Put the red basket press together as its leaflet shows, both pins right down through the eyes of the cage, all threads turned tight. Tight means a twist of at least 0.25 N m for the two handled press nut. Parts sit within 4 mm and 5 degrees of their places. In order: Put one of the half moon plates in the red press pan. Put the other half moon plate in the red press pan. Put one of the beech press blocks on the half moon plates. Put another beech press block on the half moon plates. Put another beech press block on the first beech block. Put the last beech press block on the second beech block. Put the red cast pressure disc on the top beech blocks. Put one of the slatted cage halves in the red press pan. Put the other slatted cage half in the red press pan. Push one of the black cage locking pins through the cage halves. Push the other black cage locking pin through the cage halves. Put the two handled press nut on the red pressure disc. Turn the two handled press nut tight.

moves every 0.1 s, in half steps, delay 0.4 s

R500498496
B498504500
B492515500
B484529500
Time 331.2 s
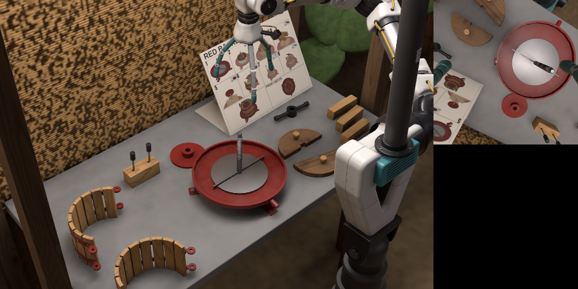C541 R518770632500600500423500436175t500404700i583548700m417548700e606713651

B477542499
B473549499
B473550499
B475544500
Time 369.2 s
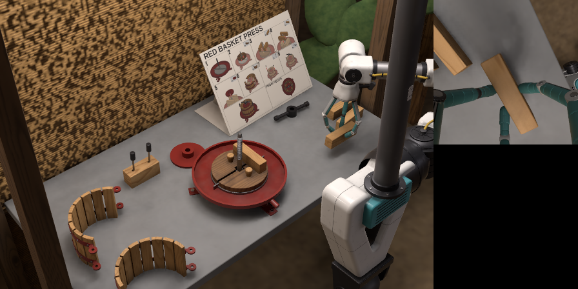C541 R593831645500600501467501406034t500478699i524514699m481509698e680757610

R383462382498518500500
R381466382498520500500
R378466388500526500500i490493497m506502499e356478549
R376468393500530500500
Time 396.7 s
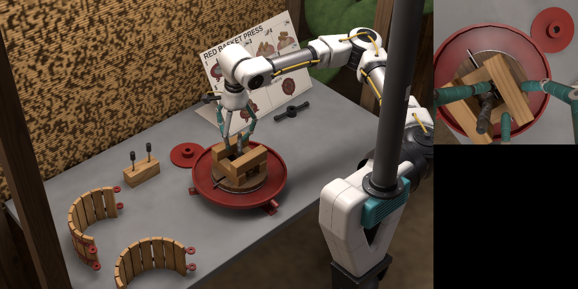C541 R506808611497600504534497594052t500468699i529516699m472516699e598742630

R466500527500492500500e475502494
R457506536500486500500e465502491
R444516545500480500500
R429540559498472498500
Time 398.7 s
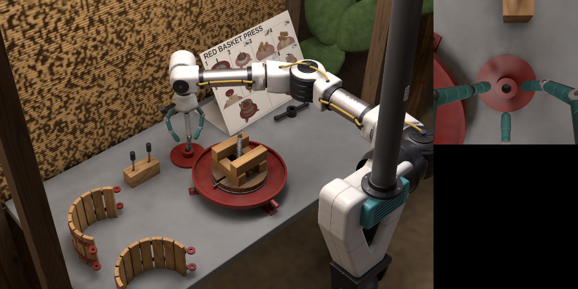C541 R471834639500600500483500599052t500468699i529516699m472516699e559757613

R500548496
R502538496
R500522498
hold
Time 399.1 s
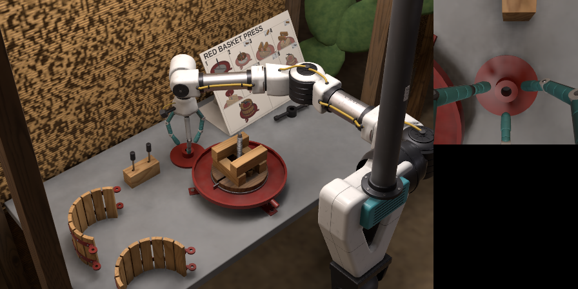C541 R470839639500600500483500599052t500468699i529516699m472516699e559759612

hold
hold
hold
Rt500505500i495498500m504497500
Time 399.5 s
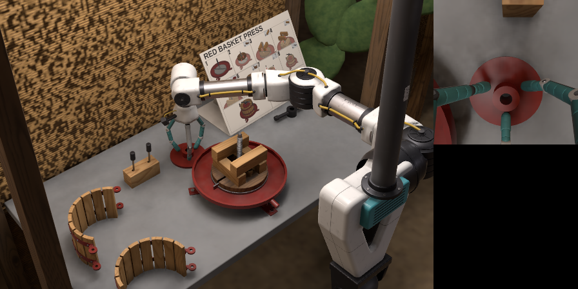C541 R470845639500600501482499598052t500468699i529516699m472516699e559763613

Rt500511500i490495500m509494500
Rt500512500i490494500m510494500
Rt500503499i497498499m503498499
Rt500511496i487492495m514492495
Rt500521492i474485489m527484489
Rt500520493i476486490m525486490
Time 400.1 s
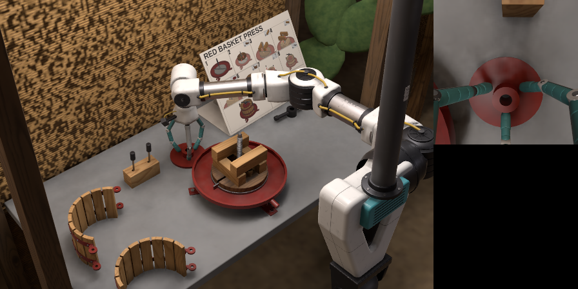C541 R470846639500600501482499598042t500473699i524514699m476514699e559764612

Rt500521493i474486490m526485489
R502486502t500518494i476487491m524487491
R505472508
R512458523t500520494i474485490m526486490
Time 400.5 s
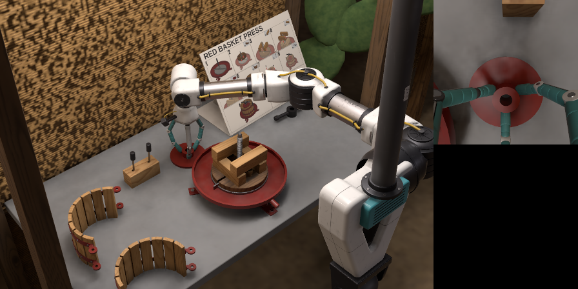C541 R470846639500600501482499598032t500478698i519511698m480511699e559764612

R522446542t500522492i471483487m530483487
R530422548t500525491i467480485m533481485e511462509
R536392539t500526491i465479484m535480484e522446516
R541362510e541430527
R550346473e555422533
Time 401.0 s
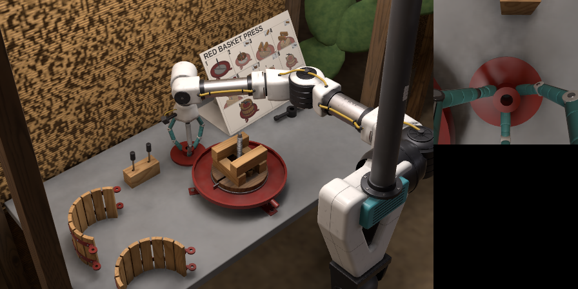C541 R471844641500600501482499598032t500478698i519512699m480511699e560763613

R557346443e573426536
R565352420e579428533
R572362407e577432527
R577368399e574436522
